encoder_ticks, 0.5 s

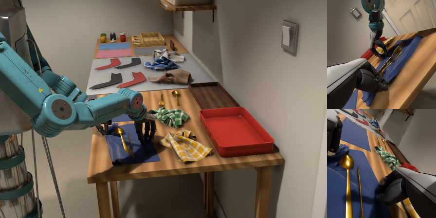R joints 38 16 -54 76 41 -50 -3, 488 -30 16, -5 5 -100, 71 71 0, 6, tips 15 36 125, 21 57 125, 4 57 125. L joints 12 27 -63 114 -21 -65 61, 350 58 26, 18 -5 -98, -96 22 -18, 0, tips 13 -40 125, 17 -51 126, 6 -45 63. Torso joints 387. Base. Camera 347 -1220 603, 17 92 -37, 98 -19 -3
2475,2233,1434,2913,2518,1484,2019,6,15,36,125,21,57,125,4,57,125,2187,2361,1326,3348,1813,1306,2744,0,13,-40,125,17,-51,126,6,-45,63,387,0,0,2048

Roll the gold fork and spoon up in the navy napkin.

2475,2231,1433,2907,2521,1485,2016,8,16,36,125,21,57,125,4,62,127,2189,2366,1325,3348,1825,1307,2735,0,16,-54,119,18,-38,120,6,-45,66,387,0,0,2048
